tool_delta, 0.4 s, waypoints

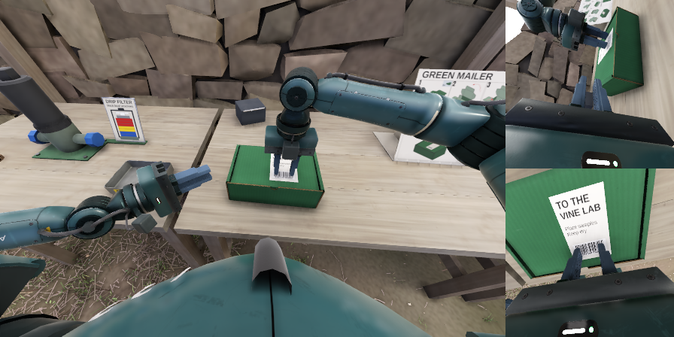R 85 325 314, 1 100 1, 99 -1 -11, 31. L -111 289 267, 83 5 55, -1 100 -8, 14. Base. Head 4 45. Camera 1206, 0 71 70, 100 0 0

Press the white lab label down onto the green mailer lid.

R498500519500500500500 L500500500 B500500500
